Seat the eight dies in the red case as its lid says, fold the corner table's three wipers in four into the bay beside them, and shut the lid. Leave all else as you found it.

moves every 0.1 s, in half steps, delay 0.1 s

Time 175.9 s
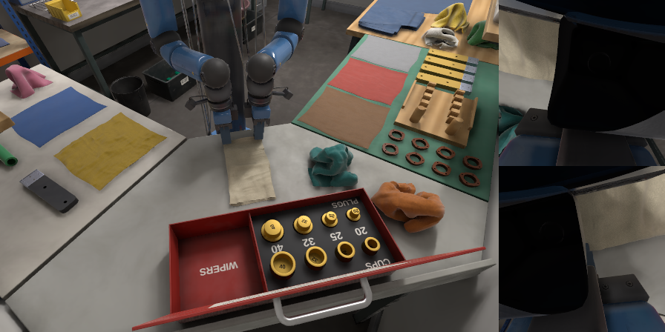C550 R476650399504600493513492401002e426601467 L501650403497600492487508599004e530601483

R501484493 L500484494
R500486494501498499500 L501486496
R500490497 L501492496
L500496497
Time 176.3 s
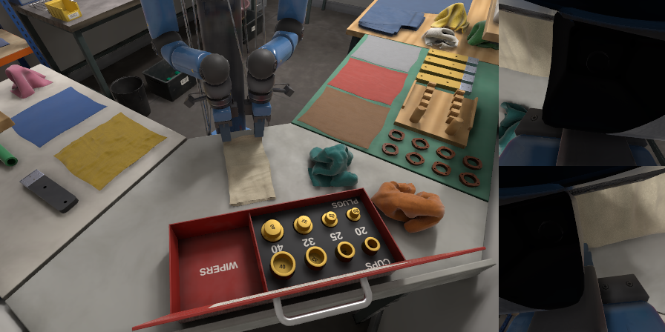C550 R476646398505600493514493401002e427602466 L502646402497600492487508599002e529601481

R500500500
hold
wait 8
R499506504 L499508504
R497514508 L498514510500498500500
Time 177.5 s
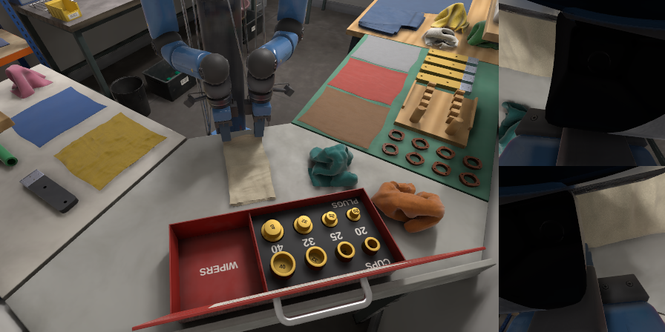C550 R476646398505600493514493401002e427602465 L501646402497600492487508599002e529601481

R497518511 L497516511
R498518513499502501500 L497516511
R500516511 L498516513
R498514510 L497516511
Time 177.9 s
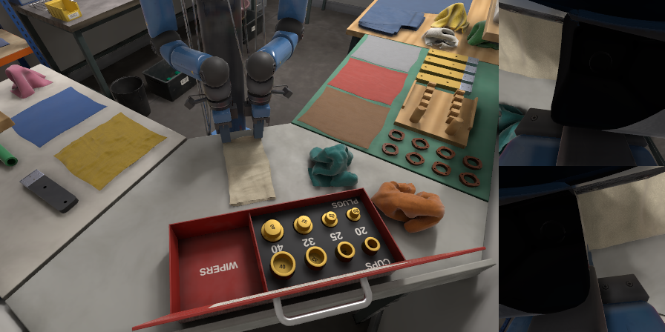C550 R475650400504600493513492401002e426601468 L501650404497600492486508599002e530601483

R499510507 L499510507
hold
hold
hold
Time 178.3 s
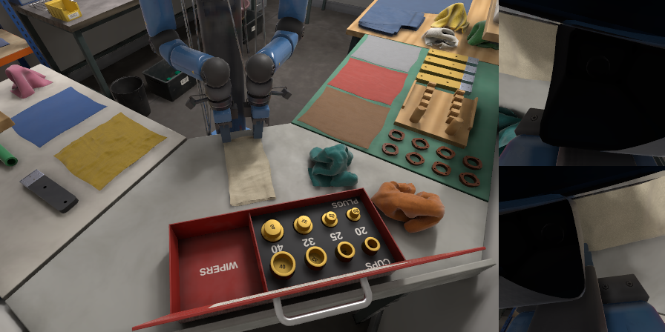C550 R475651401504600492513492401002e425601469 L501652405497600491486508599002e530601485

hold
L500496497501500499534
L499492496
L499494496
hold
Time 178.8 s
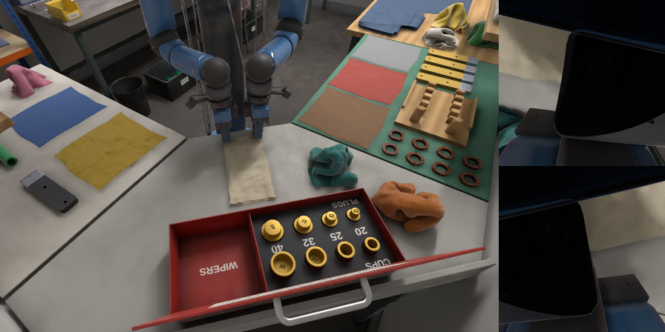C550 R475651401504600492513492401002e425601469 L501651405498600492486508599013e530601484

hold
hold
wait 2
L499502499501502499500
L499506499503502500500
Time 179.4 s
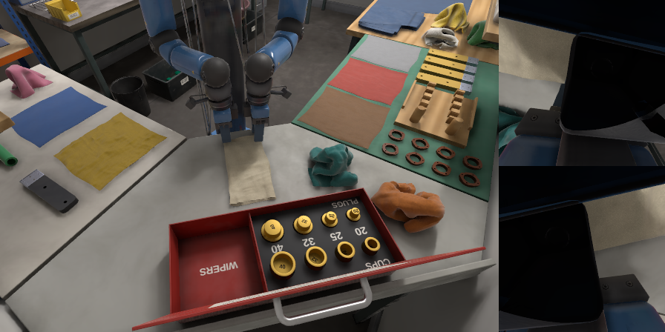C550 R475651401504600492513492401002e425601469 L501651405498600492486508599036e530601484

L500508500503500500500
L500508500503500500500
L497508500503500500500
L497508500503500500500
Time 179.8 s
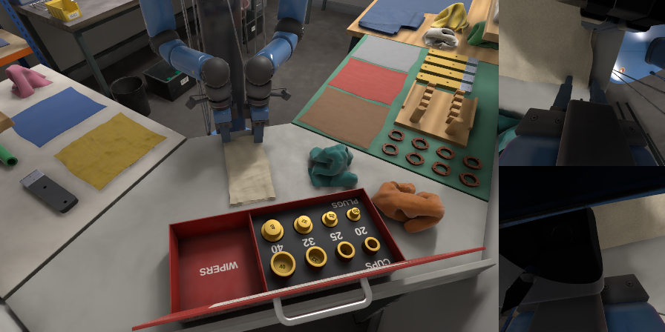C550 R475651401504600492513492401002e425601469 L500652405498600494487506599036e530601483

hold
L500502500501500501500
hold
hold
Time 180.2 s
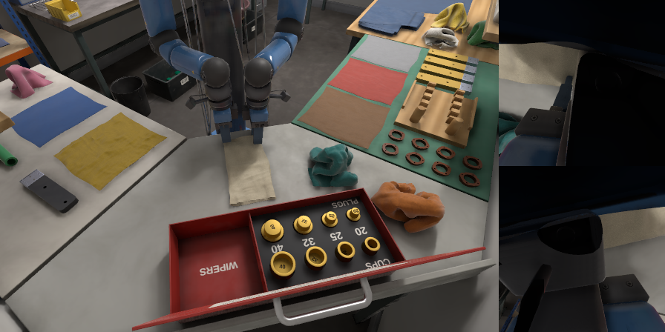C550 R475651401504600492513492401002e425601469 L500653405498600495487504599036e529601482

L501502499500500500494
L501502496499500499488
L501502493497500500500
L501502493497500500490
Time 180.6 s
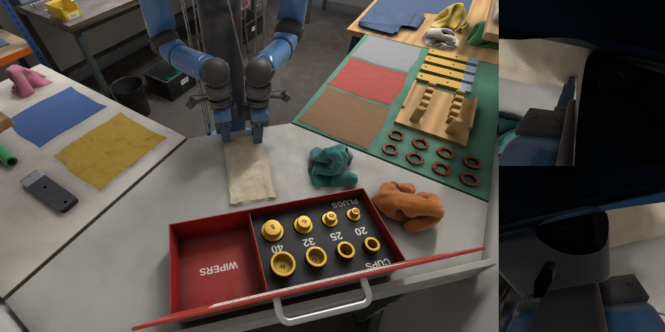C550 R475651401504600492513492401002e425601469 L500653404498600494487505599024e529601482

L501502493
L500502494497500500493
L501502493
L501502493497500500497
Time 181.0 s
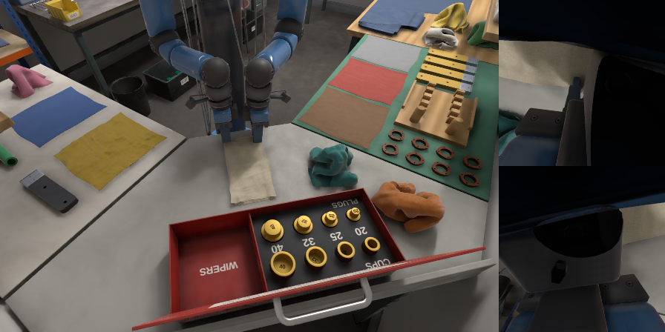C550 R475651401504600492513492401002e425601469 L500653403498600492487507599011e529601482

L501502493
L501504493499500499495
L501504493
L503502494
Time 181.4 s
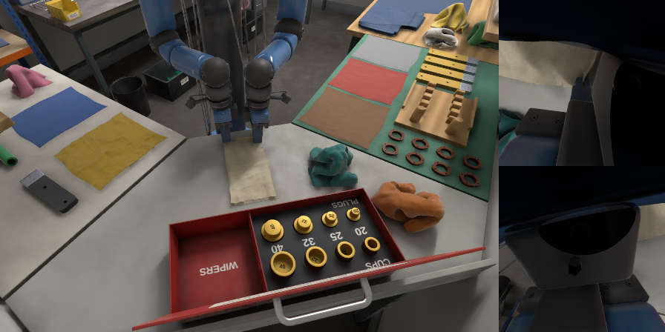C550 R475651401504600492513492401002e425601469 L500653401498600491487509599002e529601481

hold
hold
hold
R499498496 L501494496
R499490493 L502486490
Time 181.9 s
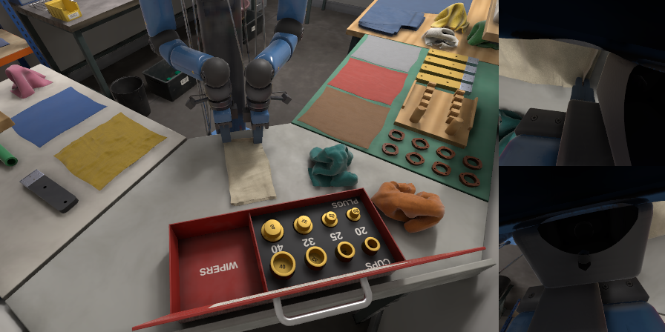C550 R475651401504600492513492401002e425601469 L501653401498600491487509599002e529601481

R500484492 L502478487
R502478490 L502474490
R500474489 L503474492
R502474490 L502474490
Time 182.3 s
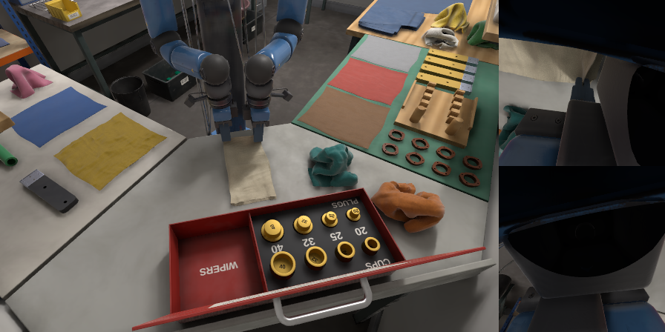C550 R476647399504600493513492401002e426601467 L501648399498600491487509599002e529601479

R502478490 L502476490
R500482492 L501480493
R500490494 L501488496
hold
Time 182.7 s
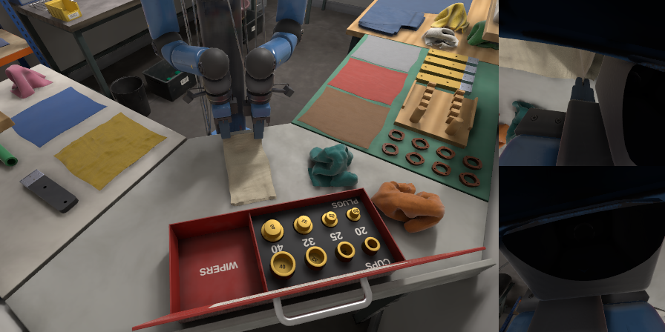C550 R476642397504600493513492401002e428602465 L501643397498600491487509599002e528600476

hold
hold
hold
R499506507497500500500 L499506507497500500500
R497512514493500499500 L498510516492500500500
